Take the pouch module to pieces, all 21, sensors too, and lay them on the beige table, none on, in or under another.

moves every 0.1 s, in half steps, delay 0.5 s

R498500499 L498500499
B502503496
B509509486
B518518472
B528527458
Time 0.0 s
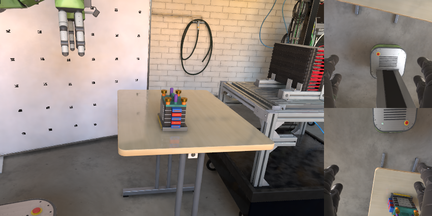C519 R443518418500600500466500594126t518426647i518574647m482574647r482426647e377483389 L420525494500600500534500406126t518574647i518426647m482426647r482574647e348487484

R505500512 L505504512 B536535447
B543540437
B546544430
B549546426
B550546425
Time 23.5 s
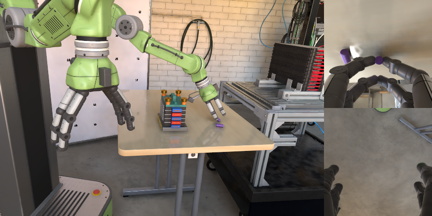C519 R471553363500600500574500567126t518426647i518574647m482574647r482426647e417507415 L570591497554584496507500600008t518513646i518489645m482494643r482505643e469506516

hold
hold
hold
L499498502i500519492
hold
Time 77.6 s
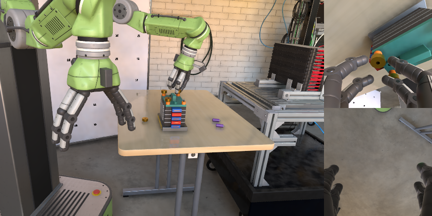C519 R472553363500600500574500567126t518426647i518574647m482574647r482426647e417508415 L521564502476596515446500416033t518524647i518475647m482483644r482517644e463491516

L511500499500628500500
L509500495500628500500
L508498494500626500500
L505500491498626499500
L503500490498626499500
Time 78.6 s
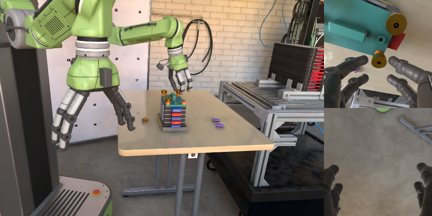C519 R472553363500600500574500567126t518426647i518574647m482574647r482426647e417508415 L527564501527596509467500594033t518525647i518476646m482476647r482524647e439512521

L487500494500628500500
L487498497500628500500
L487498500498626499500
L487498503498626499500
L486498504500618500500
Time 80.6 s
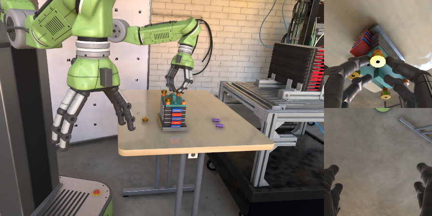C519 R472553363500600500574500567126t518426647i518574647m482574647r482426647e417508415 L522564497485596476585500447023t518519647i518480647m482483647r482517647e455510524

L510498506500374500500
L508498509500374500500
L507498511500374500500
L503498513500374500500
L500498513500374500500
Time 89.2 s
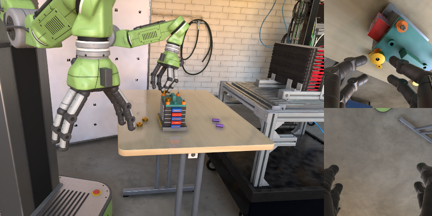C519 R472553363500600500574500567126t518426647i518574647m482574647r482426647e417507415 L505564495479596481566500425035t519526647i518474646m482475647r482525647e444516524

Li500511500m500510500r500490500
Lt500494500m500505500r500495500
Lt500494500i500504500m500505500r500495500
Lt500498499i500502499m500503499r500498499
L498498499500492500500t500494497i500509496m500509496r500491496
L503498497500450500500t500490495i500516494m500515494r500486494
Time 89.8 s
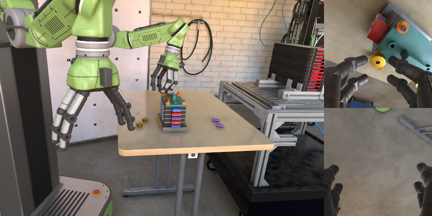C519 R472553363500600500574500567126t518426647i518574647m482574647r482426647e417507415 L505565496478596481565500424031t519523647i518476646m482477647r482523647e444516523

L507498495500404500500t500494498i500510497m500507498r500493498
L509498495500380500500t500496499i500508498m500500501r500500501
L510498498500374500500i500508497m500497501r500502501
L510498501500374500500t500493498i500510497m500500499r500499500
L512498502500374500500t500491497i500512496m500503498r500496498
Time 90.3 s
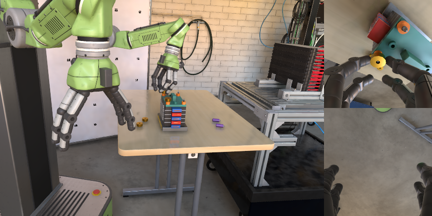C519 R472553363500600500574500567126t518426647i518574647m482574647r482426647e417507415 L505565495479596480569500427021t519518646i518481646m482487645r482513645e444516524

L510498506501374498500t500490496i500513495m500505498r500495498
L509498508501374498500t500489495i500515494m500506498r500494497
L505498509500374500500t500488495i500517493m500507497r500494497e473502501
L504498511500376500500e488500498
L503498513500374500500i500516494m500505498e501498493
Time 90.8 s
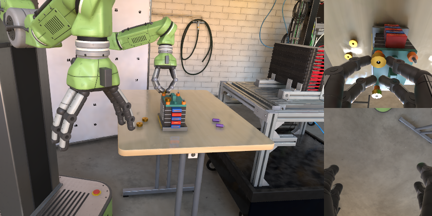C519 R471553363500600500574500567126t518426647i518574647m482574647r482426647e417507415 L509565495506596472597501525021t518519647i518482646m482491643r482509644e432520526

L500498513500372500500e516490487
L494498513500372500500
L493498512500374500500
L491498511500374500500
L488498508500372500500
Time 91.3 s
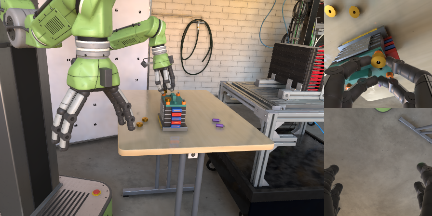C519 R472553363500600500574500567126t518426647i518574647m482574647r482426647e417507415 L512565497528596494521500598020t518518646i518483646m482494642r482506642e423520527

L488498505499372502500
L486498504499374502500
L486498501499374502500
L486496498499372502500
L487496494499372502500
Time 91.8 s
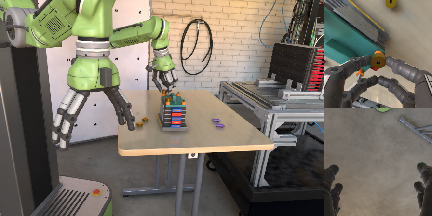C519 R472553363500600500574500567126t518426647i518574647m482574647r482426647e417507415 L511565501518596523421501561019t518518646i518483646m482494642r482506642e430516523

L488498493500374500500
Re501502498 L491496489500374500500e532462506
L492496488499380502500
L495496493497422500500
L497498497498468499500i499517494
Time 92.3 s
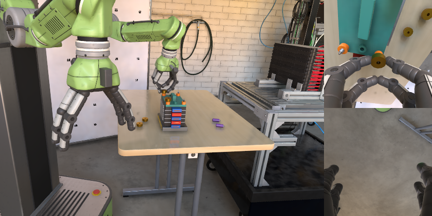C519 R472553363500600500574500567126t518426647i518574647m482574647r482426647e417507415 L507565502488596526411500455019t518518646i518483646m482494642r482506642e443504517

L498498499500494500500t501491497i499514495m500503499r500497499
Lt501495498i498508497m500497501r500502501
Li498508497r500503501
Lt500496499i499507498m500499501r500501501
L499498502t500498500i500503500m500501500r500499500
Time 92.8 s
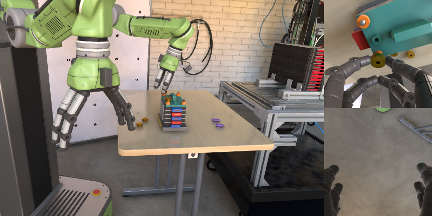C519 R472553363500600500574500567126t518426647i518574647m482574647r482426647e417507415 L504565499472596506479500402019t518518646i518482646m482494642r482506642e449495519

Lt500501500i500501500
Li500499500m500500499r500500499
L499500502498508499500t500502499i500499499m500499499r500502499
L500500506498550499500t500502500i500498500m500497500r500503500
L502500510500596500500t500506500i500495499m500492501r500509501
Re501498498 L505498509500622500500t500504500i500495500m500488503r500512503e481538489
L507498511500626500500t500503500i500497500m500488503r500512503
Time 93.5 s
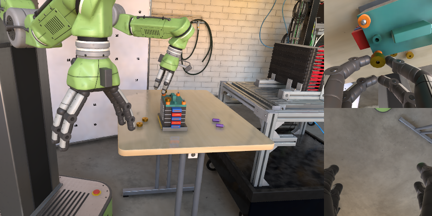C519 R472553363500600500574500567126t518426647i518574647m482574647r482426647e417507415 L504565499472596506480500402022t519519647i518480647m482492643r482508643e449495519

L508500509500626500500m500491502r500509502
L510498506500626500500m500494501r500505501
L510500503500626500500m500497501r500503501
L511500499500628500500m500498501
L510500498500626500500
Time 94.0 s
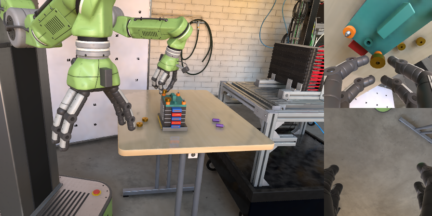C519 R472553363500600500574500567126t518426647i518574647m482574647r482426647e417507415 L506565501479596519431500427032t519524646i518476646m482486644r482515644e447499517

L509500495500628500500
L508500494498626499500
L505500491498626499500
L502498488500628497500
L500498487501628498500
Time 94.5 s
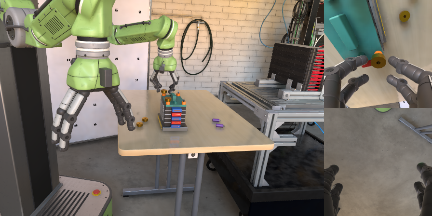C519 R472553363500600500574500567126t518426647i518574647m482574647r482426647e417507415 L509565502508596527404500530033t519524646i518475647m482476646r482524646e436511520

L496500489500628500500
L496500489500626500500
L492500491500626500500
L491498492500628500500
L488498495498628499500
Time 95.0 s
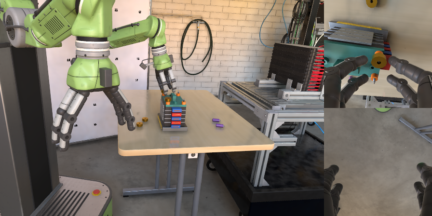C519 R472553363500600500574500567126t518426647i518574647m482574647r482426647e417507415 L512565499528596504485500599033t519524646i518475647m482476647r482524647e424518526

L486500498498626499500
L484500500500626500500
L485502503502626501500
L488498505500626500500
L489498507500618500500
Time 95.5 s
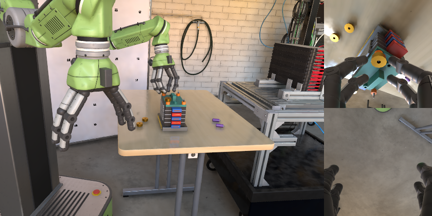C519 R472553363500600500574500567126t518426647i518574647m482574647r482426647e417507415 L510565495516596477583500556033t519524646i518475647m482476647r482524647e427519527

L492498506500576500500
L496498505500530500500
hold
hold
Lt500498500i500503500m500503500r500497500
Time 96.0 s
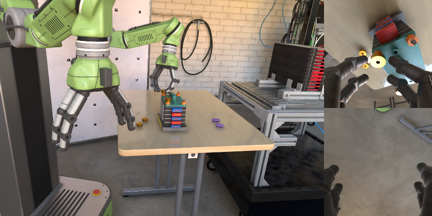C519 R472553363500600500574500567126t518426647i518574647m482574647r482426647e417507415 L506565495486596475587500450033t519524646i518475647m482476647r482524647e440516525

Lt500492500i500508500m500505500r500495500
Lt500496500i500505500
L497498500500500500500t500496500i500505500m500505500r500495500
L497498500t500501500i500500499m500505500r500495500
L500500500500492500500t500499500i500502500m500501500r500499500
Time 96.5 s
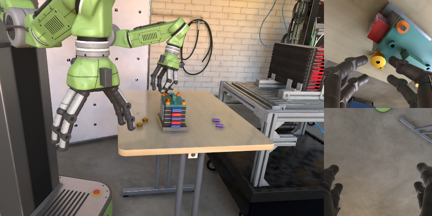C519 R471553363500600500574500567126t518426647i518574647m482574647r482426647e417507415 L505565496478596481565500424033t519524646i518475647m482476647r482524647e444515523

L503500497500450500500t500495499i500508498m500506498r500494498
L505498494500406500500t500491496i500514495m500511495r500489495
L507498495500380500500t500489496i500518493m500514494r500487494
L510498498500374500500i500516494m500510496
L512498502500374500500t500489496m500506498r500494498
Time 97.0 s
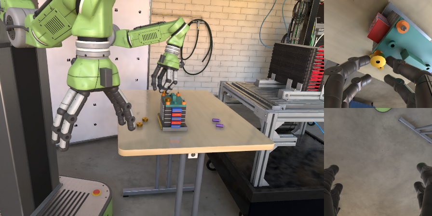C519 R472553363500600500574500567126t518426647i518574647m482574647r482426647e417507415 L505565496478596482565500424024t519520647i518480647m482482647r482518647e444515523

L510498503500374500500
L510498506501374498500
L508498509501374498500
L507498511500374500500
L504498511500374500500
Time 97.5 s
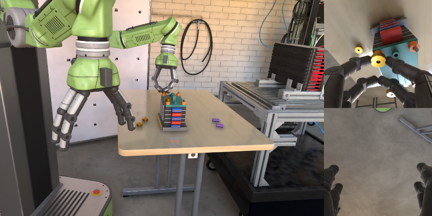C519 R472553363500600500574500567126t518426647i518574647m482574647r482426647e417507415 L508565494497596472600501492019t518518646i518483646m482494642r482507642e435517526

L500498513500374500500
L497498513500374500500
L494498513500374500500
L493498512502372501500
L489498509502372501500
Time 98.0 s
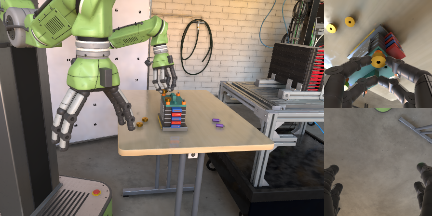C519 R472553363500600500574500567126t518426647i518574647m482574647r482426647e417507415 L512565496524596485551500586019t518518646i518483646m482494642r482507642e424518527

L488498508502374501500
L485498506500374500500
L485498503499374502500
L484498500499374502500
L484498497500374503500
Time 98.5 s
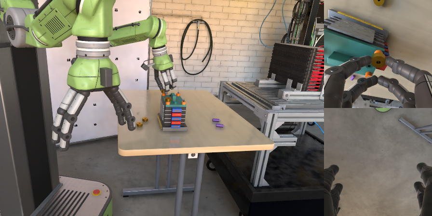C519 R472553363500600500574500567126t518426647i518574647m482574647r482426647e417507415 L512565500524596515445501583019t518518646i518483646m482494642r482507642e427514524

L487496494500374503500
L488496493499374502500
L491496489500374500500
L492496488500382500500
L496496492499422502500
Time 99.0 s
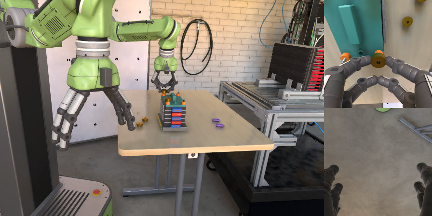C519 R472553363500600500574500567126t518426647i518574647m482574647r482426647e417507415 L508565502497596528401501487019t518518646i518483646m482494642r482507642e440503518

hold
L498498499
hold
Lt500492497i499512496m500503499r500497499
L500498500498500499500t500497499i500504499m500501500r500499500
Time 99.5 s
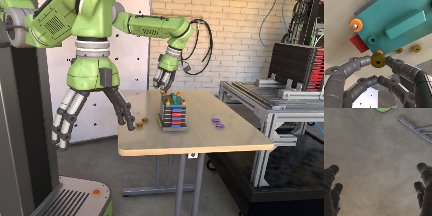C519 R472553363500600500574500567126t518426647i518574647m482574647r482426647e417507415 L504565500473596510467501406019t518517646i518482646m482494642r482507642e449492518

Lt500501500i500499500m500499500r500501500
Lt500502500i500499500m500499500r500501500e500508500
L499498502500510500500t500502500i500499500m500498500r500502500
L499498507500552500500t500502500i500498500m500497500r500503500
L502498510500596500500t500505500i500495500m500492501r500508501
L504500511500620500500t500504500m500488502r500512502
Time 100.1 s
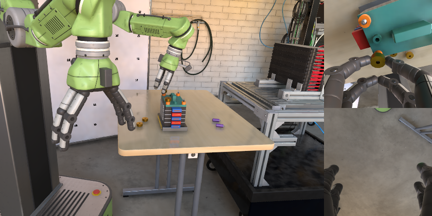C519 R472553363500600500574500567126t518426647i518574647m482574647r482426647e417507415 L504565499472596506481500402020t518518646i518481646m482493643r482507643e450491519

L507500511500626500500i500497500m500488503r500512503
L508500509500628500500m500491503r500509503
L509500505500626500500m500494502
L510500503500626500500t500501500r500503501
L511500499500626500500
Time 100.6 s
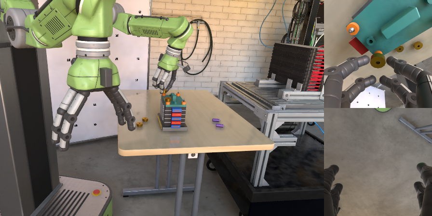C519 R472553363500600500574500567126t518426647i518574647m482574647r482426647e417507415 L505565500477596517440500420029t518522646i518477647m482488643r482512643e448494518

L510500498501626498500
L509500495501626498500
L506500492500628500500
L505498491500628500500
L503498490498626499500
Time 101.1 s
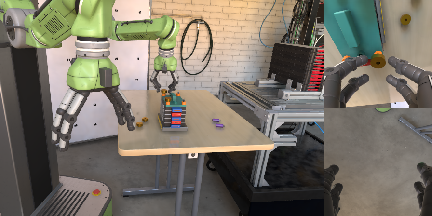C519 R472553363500600500574500567126t518426647i518574647m482574647r482426647e417507415 L509565502505596527402500519033t518524646i518475647m482476646r482523646e438504519

L502500488498626499500
L496500489500626500500
L493500489500628500500
L492500491500628500500
L491498492498626499500m500499500
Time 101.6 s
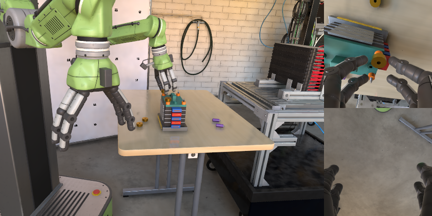C519 R472553363500600500574500567126t518426647i518574647m482574647r482426647e417507415 L512564499527596507474500597033t518525646i518475647m482476646r482524646e426512525

L488498495498626499500
L486498498500626500500
L486500501500626500500
L485500503500628500500
L488498505500626500500
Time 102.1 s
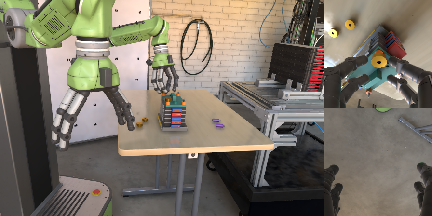C519 R472553363500600500574500567126t518426647i518574647m482574647r482426647e417507415 L511565495518596479576500565033t518525646i518475647m482476646r482524646e424515527

L489498507500618500500
L492498506500576500500
L495498503500530500500
hold
hold
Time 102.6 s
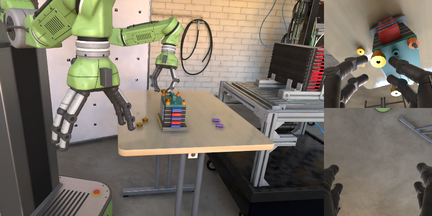C519 R472553363500600500574500567126t518426647i518574647m482574647r482426647e417507415 L507565495488596474592500460034t518525646i518475647m482475646r482524646e437513526

L499500502t500498500i500503500m500502500r500498500
Lt500493500i500505500m500505500r500495500
Lt500491500i500505500
Lt500496500i500505500m500505500r500495500
Lt500496500i500505500m500505500r500495500
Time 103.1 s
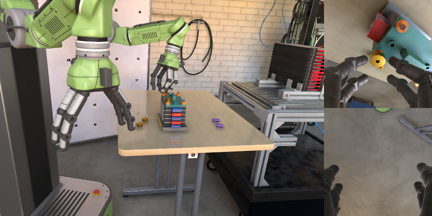C519 R471553363500600500574500567126t518426647i518574647m482574647r482426647e417507415 L505564496478596482565500424033t518525646i518475647m482475646r482524646e444511523

L499498502500492500500t500501500i500501500m500505500r500495500
L501500498500450500500t500497499i500505498m500503499r500497499
L505500497500406500500t500493497i500511496m500508497r500492497
L508500496500380500500t500489496i500517494m500512495r500488495
L510498498500374500500t501488496m500511495r500489495
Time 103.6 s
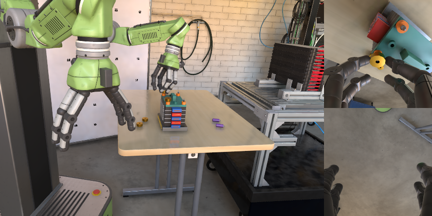C519 R472553363500600500574500567126t518426647i518574647m482574647r482426647e417507415 L505565495478596482565500424022t518518646i518480647m482481646r482519646e444511523

L510498501500372500500t501487496m500508497r500492497
L510498503501374498500
L509500505501376498500t500488496
L506500508500374500500
L505500509500374500500
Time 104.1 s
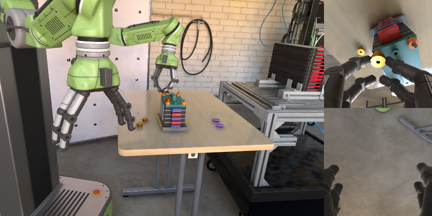C519 R472553363500600500574500567126t518426647i518574647m482574647r482426647e417507415 L507565494494596472598501480020t518518646i518482646m482492643r482508643e437513526

L504500511500374500500
L500500513500374500500
L497500513500374500500i500514495m500503499r500497499
L494500513500374500500
L493500512502374501500
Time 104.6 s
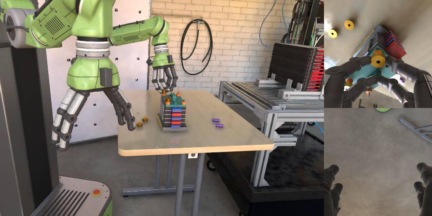C519 R472553363500600500574500567126t518426647i518574647m482574647r482426647e417507415 L511565496522596483560500580019t518518647i518482646m482493643r482506643e424514527

L489500509502374501500
L488498508502372501500t500489496i500513495m500502499r500498499
L486498504500372500500
L485498503500374500500
L484498500500374500500
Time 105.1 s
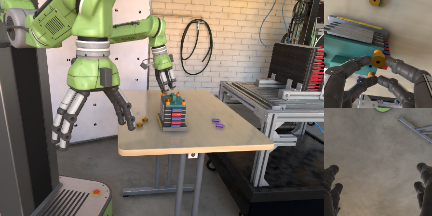C519 R472553363500600500574500567126t518426647i518574647m482574647r482426647e417507415 L512564500526596512455501589019t518517647i518482647m482493643r482506643e425510525

L486498498499374502500
L487498494499374502500
L488498493500374503500
L491498489500374503500
L493498489499382502500
